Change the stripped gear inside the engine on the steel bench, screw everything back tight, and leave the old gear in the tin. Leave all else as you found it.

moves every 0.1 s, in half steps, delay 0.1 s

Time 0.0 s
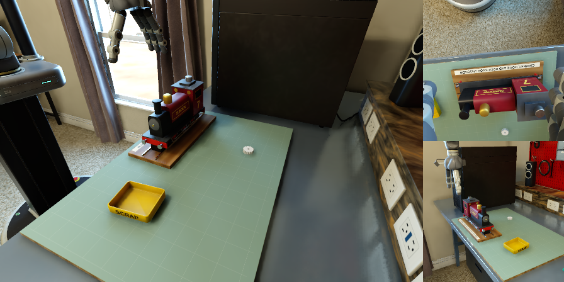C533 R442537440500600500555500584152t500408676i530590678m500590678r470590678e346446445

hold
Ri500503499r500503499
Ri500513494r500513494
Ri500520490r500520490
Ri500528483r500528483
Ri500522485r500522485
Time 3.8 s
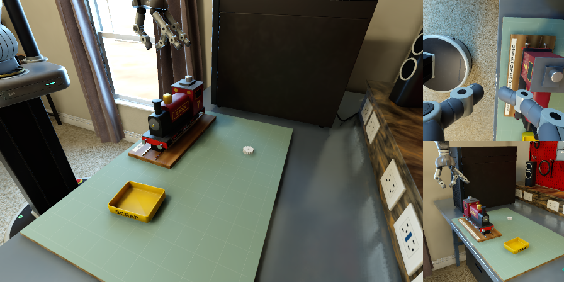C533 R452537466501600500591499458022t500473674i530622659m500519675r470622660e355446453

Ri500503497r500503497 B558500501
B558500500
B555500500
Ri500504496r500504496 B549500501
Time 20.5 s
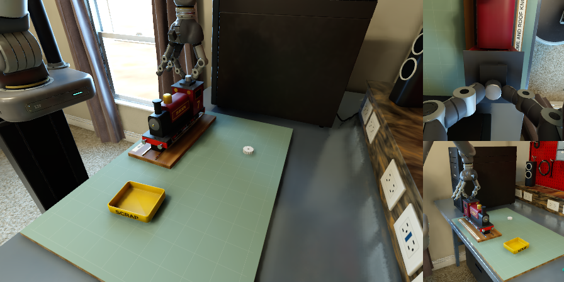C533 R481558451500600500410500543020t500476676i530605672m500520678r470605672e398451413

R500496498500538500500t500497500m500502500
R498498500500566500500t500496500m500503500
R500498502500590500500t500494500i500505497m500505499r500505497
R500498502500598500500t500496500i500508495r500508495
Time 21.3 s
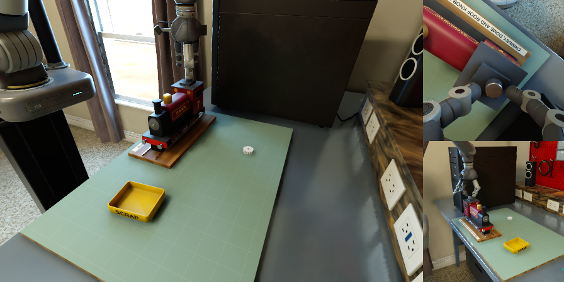C533 R482557451500600500496500600034t500470676i530612667m500528678r470612667e396448420

R500500500500600500500r500511491
R500500500500600500500i500509492r500511491
R500500500500600500500r500505496
R500500500500600500500i500505496r500503497
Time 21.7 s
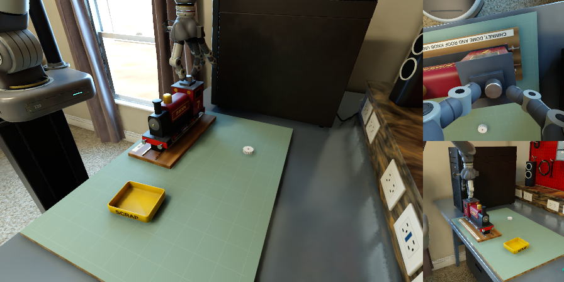C533 R482557451500600500567500574035t500470676i530620661m500528678r470622660e395448424

R500500500500600500500
R500500500500600498500i500505496
R500500498500600498500i500504496r500503497
R498498498500598500500i500502498
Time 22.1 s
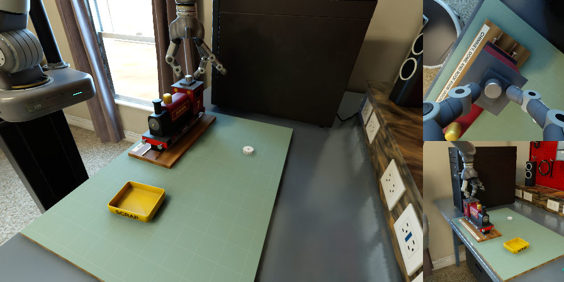C533 R482557451500600500600500505035t500470676i530623659m500528678r470622659e395447427

R500498500500600500500
R500500500500600500500
R500500500500598500500
R500500500500600498500
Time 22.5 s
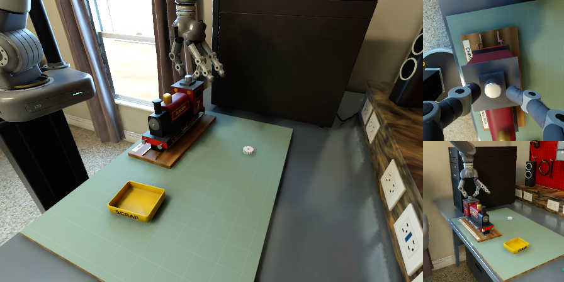C533 R482557451500600500575500434035t500470676i530625657m500528678r470622659e394447430

R500500500500600498500
R498500500500600500500
R498500500500600500500
R500500500500598500500
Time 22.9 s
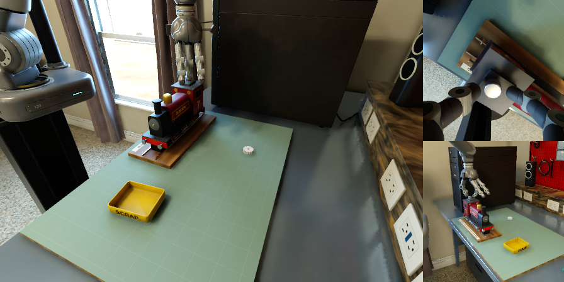C533 R482557451500600500506500400035t500470676i530625657m500528678r470622659e393447433

R500500500500598500500
R500504500500600500500
R498504500500600500500
R498502500500600500500
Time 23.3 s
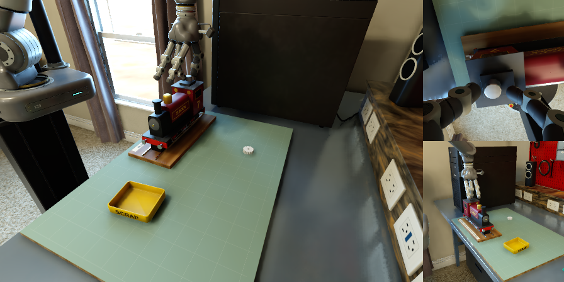C533 R482557451500600500435500424035t500470676i530625657m500528678r470622659e393447436

R500500500500580500500
R500500500500540500500
hold
hold
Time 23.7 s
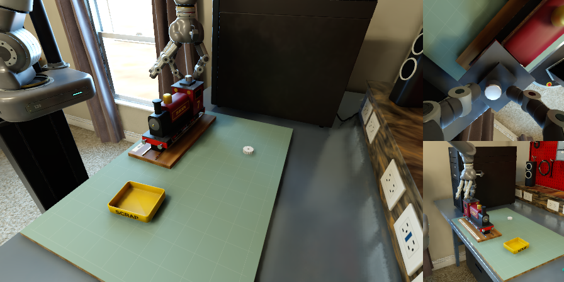C533 R481558451500600500404500471035t500470676i530625657m500528678r470622659e393447439

R500502500500496500500t500503500m500498500r500503497
R500504502500494500500t500505500m500496500
R500502502500494500500
R498500500500492500500t500505500m500496500r500503497
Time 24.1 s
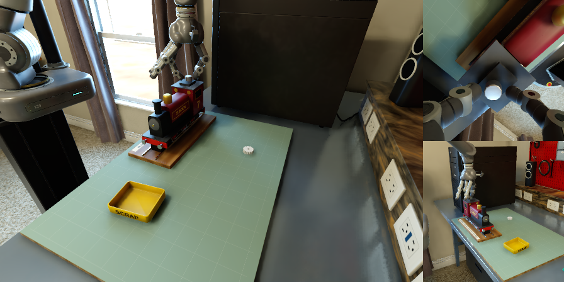C533 R481558451500600500405500469031t500472676i530625657m500527678r470622660e393447439

R498500498500482500500t500504500m500496500
R500500500500466500500t500501500m500496500
R500500500500436500500t500503499m500498499
R500500498500412500500t500510497i500495504m500488496r500501499
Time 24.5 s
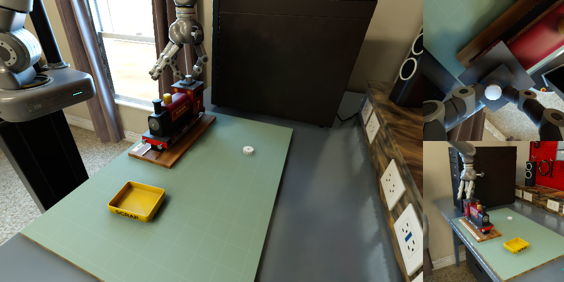C533 R481558451500600500411500455024t500475676i530625657m500522678r470621661e393447438

R500500498500402500500t500517493i500493506m500477490r500497502
R500498500500400500500t500520492i500493506m500473488r500494505
R498498500500400500500i500492506r500493505
R500498498500400500500i500492506m500474489r500495503
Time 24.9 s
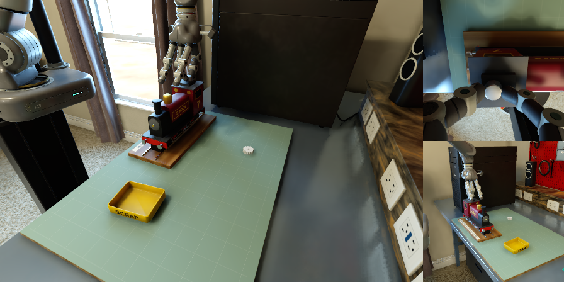C533 R481558451500600500463500407020t500477675i530619662m500520677r470615665e393447435

R500498498500400500500i500492506r500496503
R500498498500400500500t500518493i500492505r500493504
R500498498500400500500i500492505m500475490r500493504
R500498500500400500500i500492505r500496502
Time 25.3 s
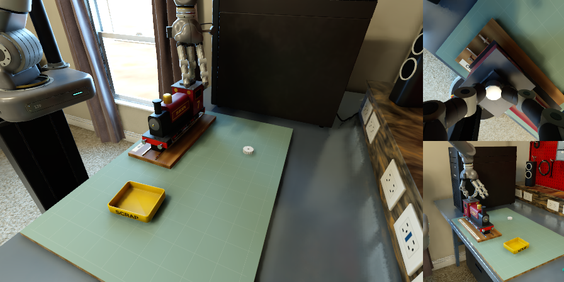C533 R482558451500600499539500408019t500478675i530610669m500520677r470609669e394447432

R500498500500400500500t500517493i500492505m500476490r500495503
R500498500500400500500r500494503
R500498500500400500500t500517494r500495503
R500498500500400502500t500516494i500499500m500477491
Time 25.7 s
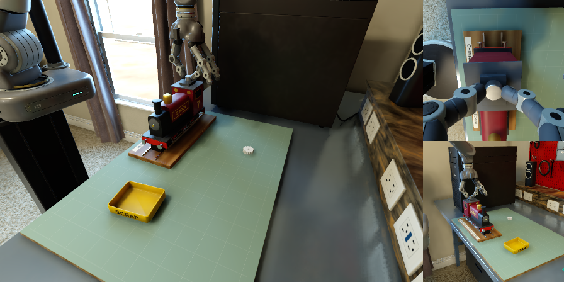C533 R481558451501600499592499462019t500478675i530600674m500520677r470602674e394447429

R500498500500400502500r500498501
R500498500500400500500
R500498500500400500500i500497501m500478491r500499500
R500500500500400502500
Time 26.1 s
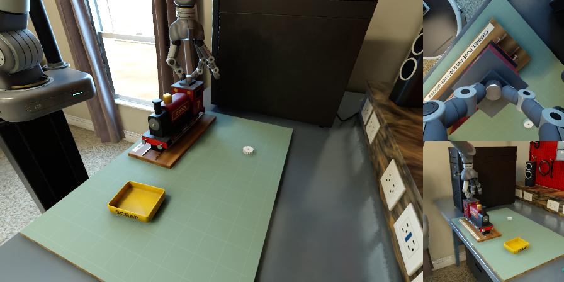C533 R481558451501600500593500538020t500478675i530599675m500520677r470598675e395447426

R500500500500400502500t500515494i500496501r500499500
R500498500500400500500i500497501r500498501
R500498500500400500500m500479491r500497501
R500498500500400500500
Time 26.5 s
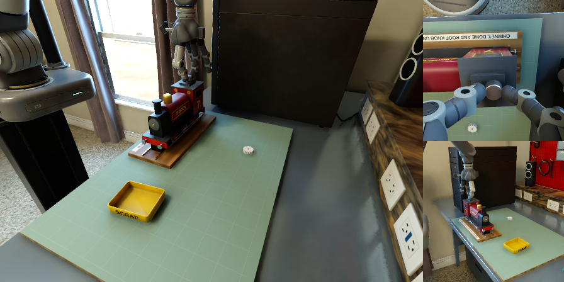C533 R481558451500600500530500595020t500478675i530595676m500520677r470597676e396448422

R500498500500400500500
R498498500500400500500e508508476
R498500500500400500500
R498498500500400500500
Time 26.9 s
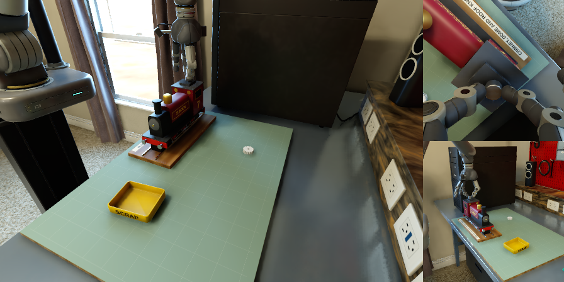C533 R481558451500600500464500593020t500478675i530594676m500520677r470594676e397449418

R498498500498400500500m500478491
R500500500498420500500
R498498500500462500500
R498498500
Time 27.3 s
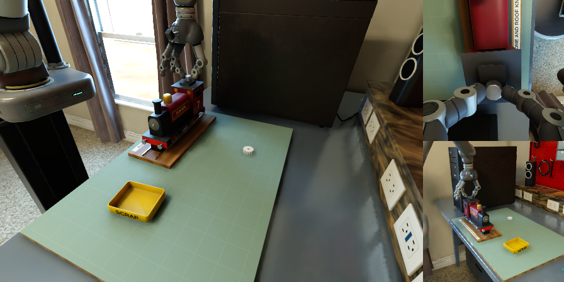C533 R481558451500600500410500543020t500478675i530594676m500520677r470594676e398451413

R498500500500500500500
hold
R498498500t500509497m500488496
R498498500500504500500t500501500m500499500
R498498500500512500500t500499500m500501500
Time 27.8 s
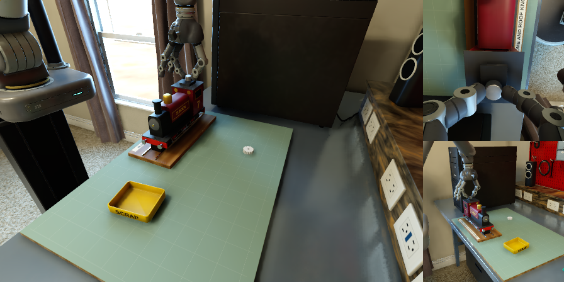C533 R481558451500600500410500543020t500477676i530594676m500521677r470594676e398451413

R500498500500528500500t500498500m500503500
R500498500500550500500t500497500m500504500
R500498500500576500500t500495500i500507497m500505500r500507497
R500498500500594500500i500516491r500517491
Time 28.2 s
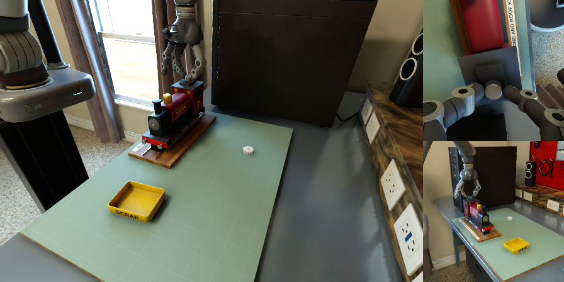C533 R481558451500600500426500568027t500474676i530594676m500524677r470595676e398450415

R500496500500600500500i500517491r500517491
R500496500500600500500i500516490r500516490
R500496500500600500500i500514491m500501501r500514490
R500498500500600500500i500512491r500511491
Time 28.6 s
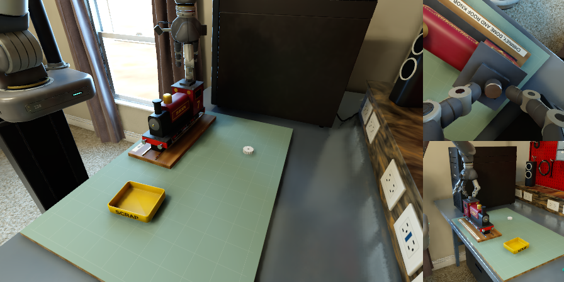C533 R482557451500600500504500600034t500470676i530616664m500527678r470616664e396449420

R500500500500600500500i500509493r500508493
R500500500500600500500
R500500500500600500500
R500500498500600498500
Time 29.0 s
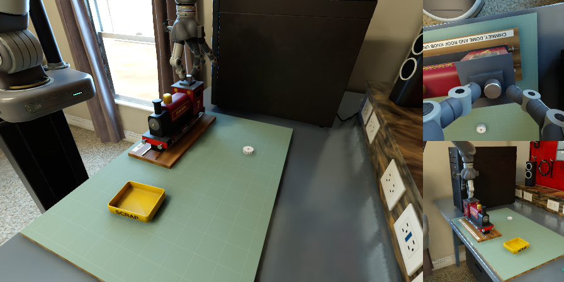C533 R482557451500600500566500575035t500470676i530624658m500528678r470624658e396448423

R498500498500598498500
R498500500500598500500
R500500500500600500500
R502500500500600500500
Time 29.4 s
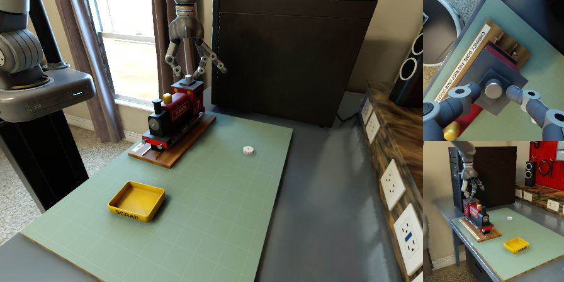C533 R481557451500600500600500507035t500470676i530624657m500528678r470624657e395448427

R500498500500600500500
R498498500500600500500
R498500500500600498500
R500500500500600498500
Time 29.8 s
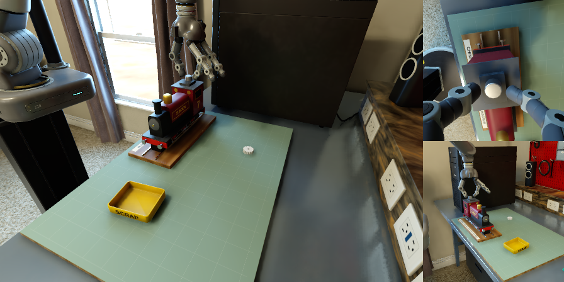C533 R481557451500600500569500428035t500470676i530624657m500528678r470624657e394447431

R500500500500598500500
R500500500500598500500
R500500500500600500500
R498500500500600500500
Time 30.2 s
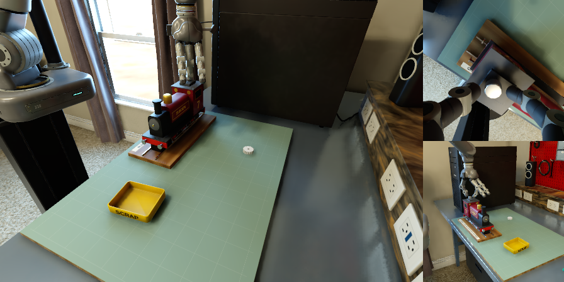C533 R482557451500600500509500400035t500470676i530624657m500528678r470624657e393447433

R498500500500600498500
R500502500500600498500
R500504500500600500500
R500504500500600500500
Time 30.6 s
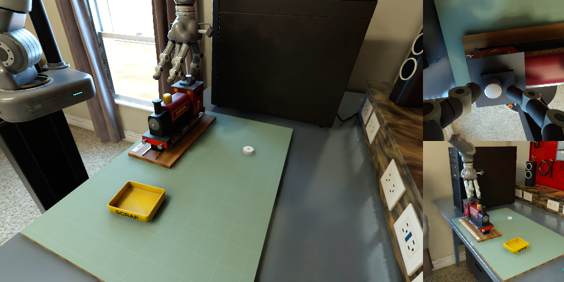C533 R481557451500600500436500423035t500470676i530624657m500528678r470624657e392447436

R500502500500596500500
R498500500500564500500
R500500500500524500500
hold
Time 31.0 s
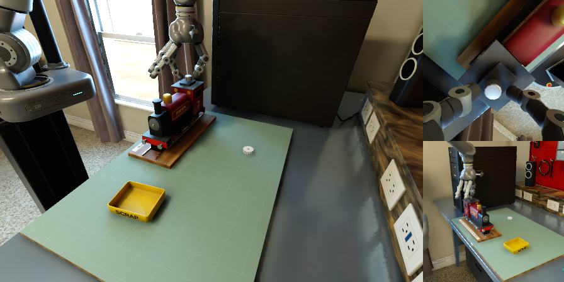C533 R481558451500600500404500471035t500470676i530624657m500528678r470624657e392447438

hold
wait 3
R498500500
hold
hold
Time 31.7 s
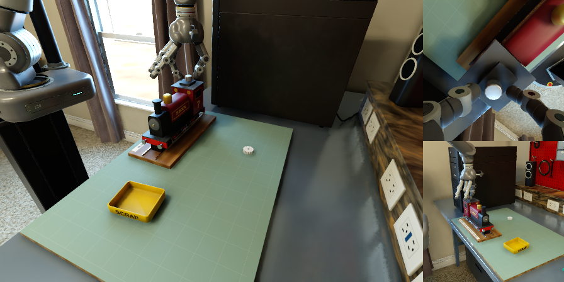C533 R481558451500600500404500471035t500470676i530624657m500528678r470624657e392447438

hold
R500502500500498500500t500506500m500494500
R500502500500496500500
R500502500500494500500m500494500
R500500500500492500500t500501499m500498499
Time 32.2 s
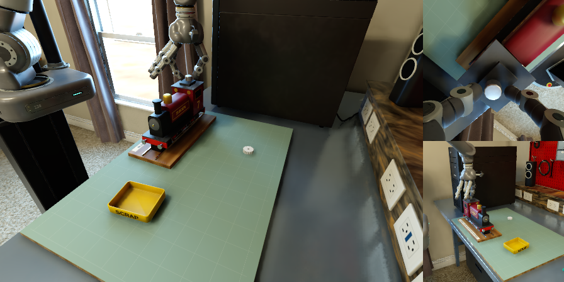C533 R481558451500600500405500469027t500474676i530624657m500524679r470624657e392447438

R500500500500482500500t500506498i500499501m500490497r500497502
R500500500500466500500t500512496i500495504m500482493r500493506
R500498498500438500500t500517494i500491507m500474489r500492506
R500498498500412500500t500517493i500492507m500474488r500492506
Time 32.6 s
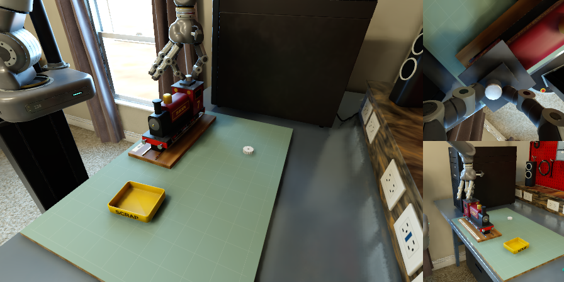C533 R481558451500600500411500455021t500476675i530623659m500521678r470621659e393447438

R502498498500402500500t500517494i500492506m500475489r500492506
R502498498500400500500t500515494i500492506m500476490r500492505
R502498500500400500500t500515495i500492505m500477491r500492505
R502498500500400500500t500514495i500492505r500492505
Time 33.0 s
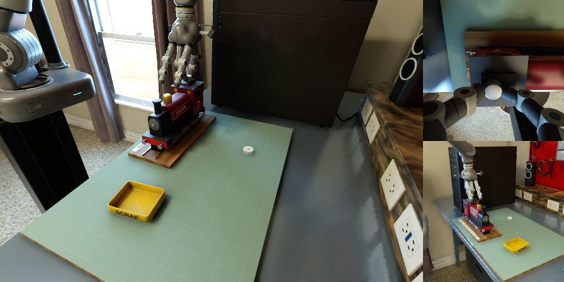C533 R481558451500600500463500407020t500477675i530612667m500520677r470612667e393447435

R502498500500400500500i500493504m500478491r500492505
R502498500500400500500i500492504r500492505
R502498502502400500500t500513496m500479492r500491504
R502498502502400500500i500494503m500480492r500493504
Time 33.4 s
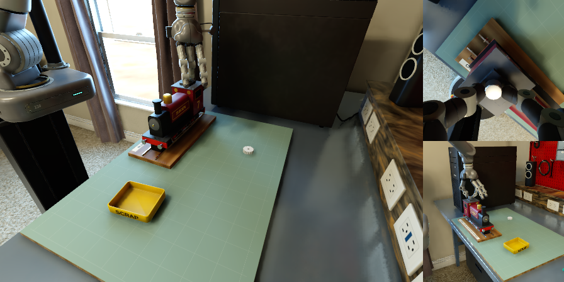C533 R481558451500600499539499408020t500477675i530603672m500520678r470602673e394447432

R502498502500400500500t500512496i500494503r500495502
R502498502500400500500m500481493
R502498502500400500500t500512496m500482493
R500498504500400500500t500511496m500483494
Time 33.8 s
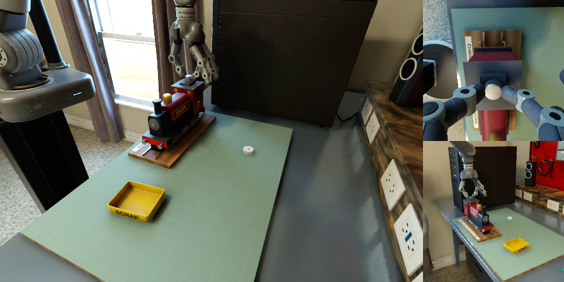C533 R481558451500600500592500462020t500477676i530596676m500520678r470595676e394447429

R500500504500400500500
R500500504500400502500m500484494
R500498504500400502500t500510496
R498500504500400500500
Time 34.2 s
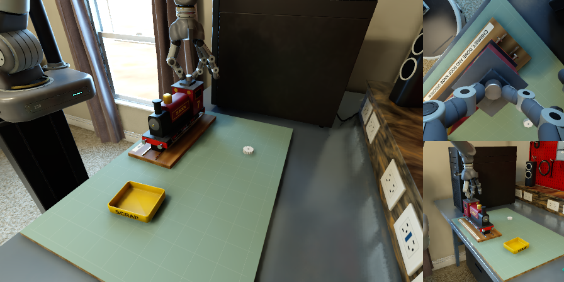C533 R482558451500600499593500538020t500477676i530595676m500520678r470594676e395448426

R498500502500398500500
R498498502500400502500
R498500502500400502500t500511496m500483493e508504476
R498500502500400500500
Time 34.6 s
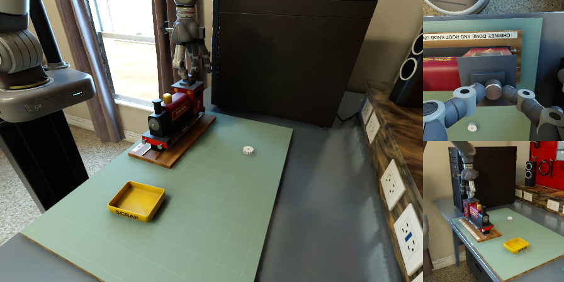C533 R482558451500600500530500595020t500477675i530595676m500520678r470595676e397449421

R496498502500400500500
R498498500500400500500t500513496m500482493
R498500500500402502500m500481493
R498498500500400502500
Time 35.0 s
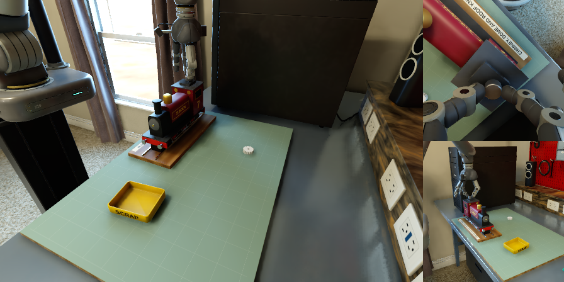C533 R482558451501600500463500593020t500477676i530595676m500520678r470595676e397449417

R498498500500400500500m500482493
R498500500500420500500
R498500498500460500500t500511496m500484494
hold
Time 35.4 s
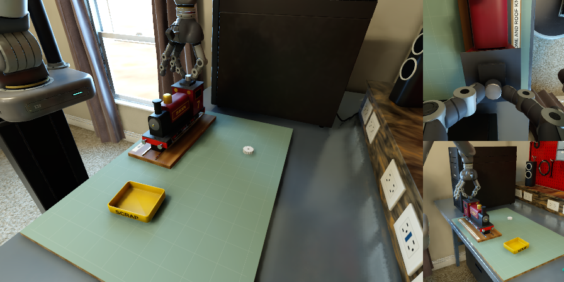C533 R482558451500600500410500543020t500477676i530595676m500520678r470595676e399451413

Rt500510496m500485494
Rm500485495
Rt500506498m500492497
R498498500500504500500t500501500m500499500
R498498500500512500500t500499500m500501500
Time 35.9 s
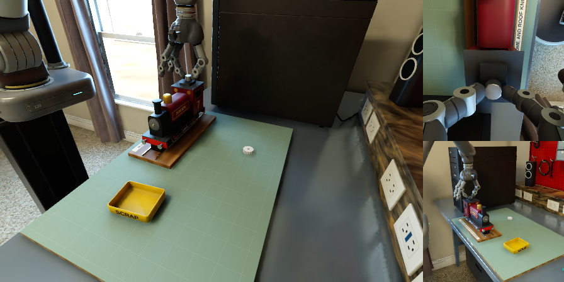C533 R481558451500600500409500542021t500477676i530595676m500520678r470595676e399451413

R500498500500528500500t500497500m500502500
R500498500500550500500t500497500m500504500
R500498500500576500500t500495500i500507497m500506500r500507497
R500496500500594500500i500517491r500516491
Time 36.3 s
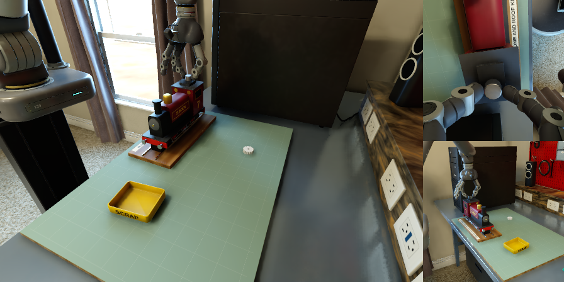C533 R481558451500600500421500562026t500474676i530595676m500523678r470595676e398450414

R500496500500600500500i500522486r500517491
R500496500500600500500i500519487r500516490
R500498500500600500500i500512491r500513491
R500498500500600500500i500508493r500512491
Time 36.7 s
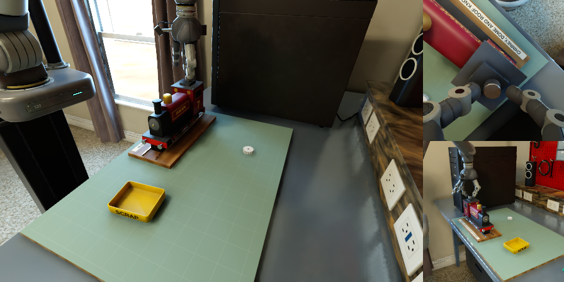C533 R482557451500600500494500600035t500470676i530618662m500528678r470614666e396449420

R500500500500600500500i500504496r500509493
R500500500500600500500
R500500498500598500500i500502498
R500498498500598500500
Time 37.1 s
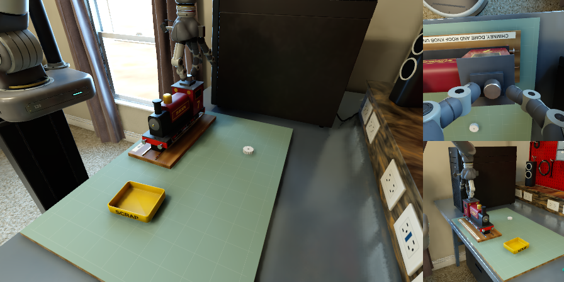C533 R482557452500600500559500581035t500470676i530623658m500528678r470624657e396448423

R498498500500600500500
R500500500500600500500
R500500500500600500500
R500500500498600500500
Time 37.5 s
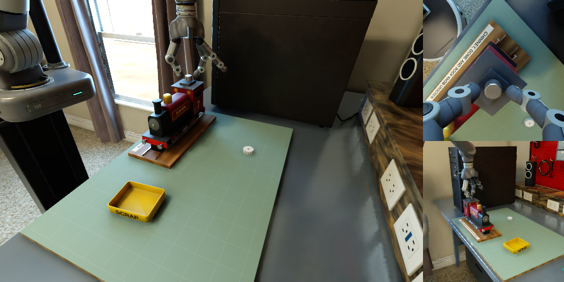C533 R482557451500600500600500507035t500470676i530624657m500528678r470625657e395447427

R500500500500600500500
R500500500500600498500
R498500498500600498500
R498500500500598500500
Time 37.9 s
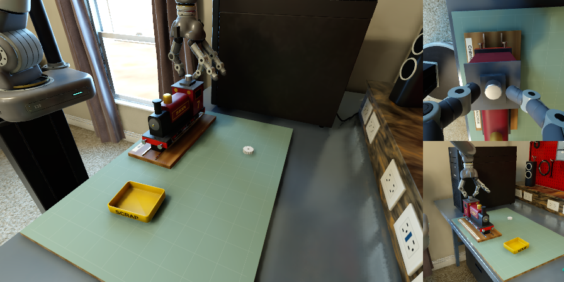C533 R482557451500600500582500443035t500470676i530624657m500528678r470625657e394447430

R500500500500598500500
R500500500500600500500
R498498500500600500500
R500498500500600500500
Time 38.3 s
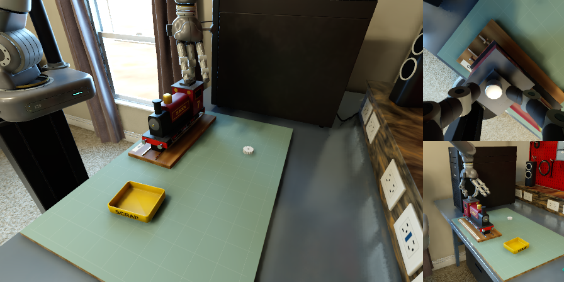C533 R482557451500600500518500402035t500470676i530624657m500528678r470625657e393447433

R500502500500600500500
R500504500500600500500
R498504500500598500500
R498502500498598500500
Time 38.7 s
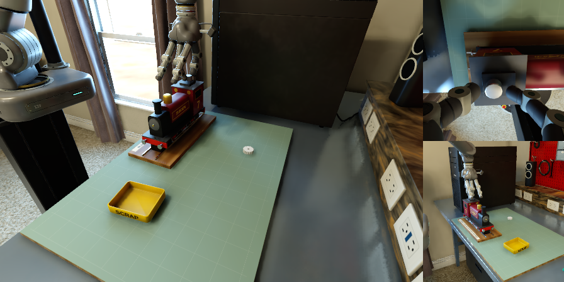C533 R482557451500600500444500417035t500470676i530624657m500528678r470625657e393447436

R500502500498596500500
R500500500500566500500
R500500500500524500500
hold
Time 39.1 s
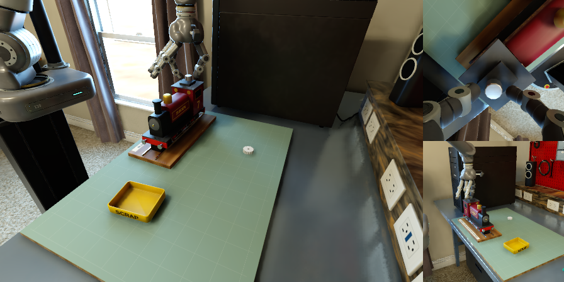C533 R481558451500600500405500469035t500470676i530624657m500528678r470625657e393447438

hold
Rt500506500m500495500
R500502500500496500500
R500502500500494500500m500495500
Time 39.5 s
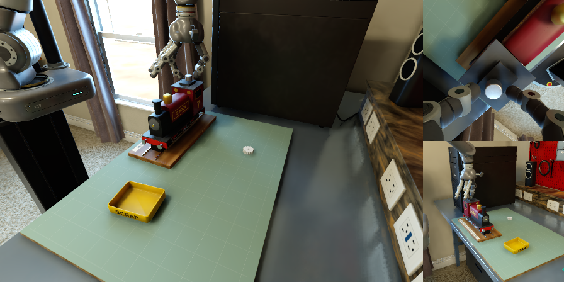C533 R481558451500600500404500471034t500470676i530624657m500527678r470625657e393447439

R500500500500492500500m500499500
R498500498500480500500t500507498i500498502m500490497r500499501
R498500498500464500500t500514495i500494505m500478492r500495504
R500500498500438500500t500521491i500493506m500469486r500491507
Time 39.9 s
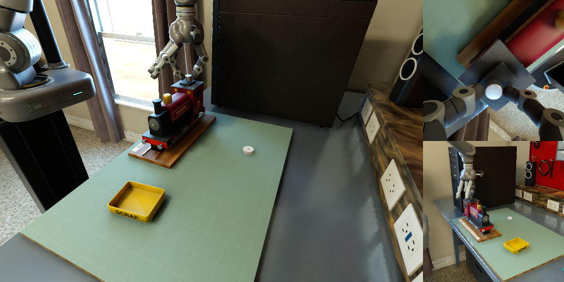C533 R481558451500600500408500462023t500476676i530624657m500522678r470624657e393447438

R500498500500412500500t500519493i500492506m500474489r500492507
R502498500502402500500t500517494i500492506m500476490r500492506
R502498498502400500500t500516494i500492506r500492506
R502498498500400500500t500515495i500492505m500477491r500492505
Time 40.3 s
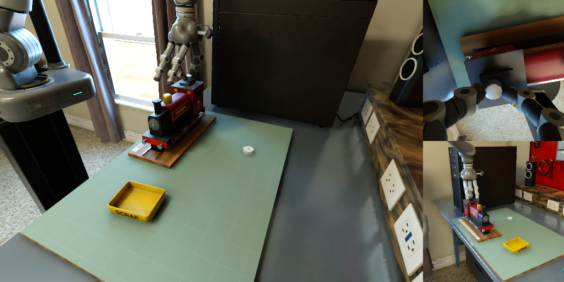C533 R481558451500600500446500416019t500478675i530615664m500520677r470615665e393447436

R502498500500400500500t500514495i500492505m500479492r500492505
R502500500500400500500i500492505r500492505
R502500500500400500500t500513495i500492505m500480492r500492505
R502498500502400500500t500512496i500492504m500481493
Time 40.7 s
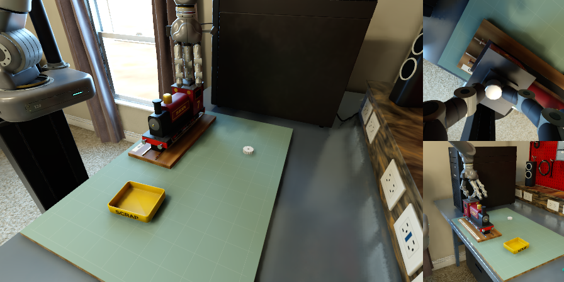C533 R481558451500600499521500402020t500477675i530606670m500520678r470606671e394447433

R502500502502400500500i500493504m500482493
R502500502500400500500i500494503
R502500502500400500500t500512496m500483494
R502500502500400500500
